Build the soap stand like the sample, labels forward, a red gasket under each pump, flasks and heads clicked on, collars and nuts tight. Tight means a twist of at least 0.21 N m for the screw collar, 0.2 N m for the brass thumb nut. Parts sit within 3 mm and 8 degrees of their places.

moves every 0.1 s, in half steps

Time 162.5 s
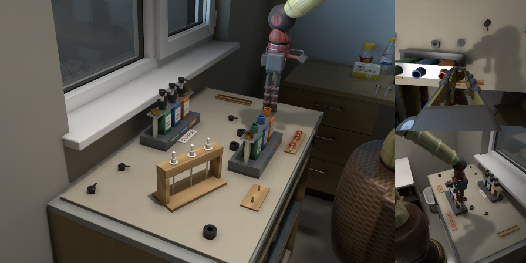C528 R566625541499600500543500590023e634492492

R504496499500598500500
R503496497500574500510
R503496497500540500506
hold
R501496497500502500500
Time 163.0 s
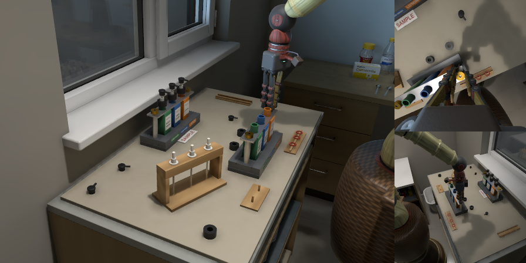C528 R567625541499600500578501563023e634492492

hold
R501496497
R504498499500494500500
R504498499500474500500
R504498499500448500500
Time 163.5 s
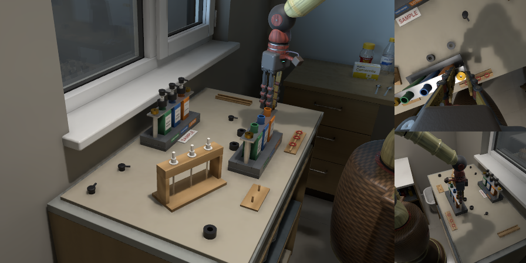C528 R566625541499600500571501571029e634492492

R506498498500414500500
R510498497500392500485
R508498498500398500500
R503496501500424500500
R501498502500458500500
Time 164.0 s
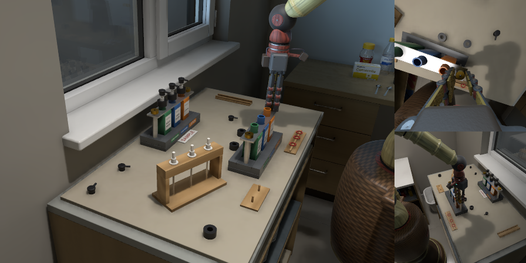C528 R567625541499600500502500600028e634492492

hold
hold
hold
hold
hold
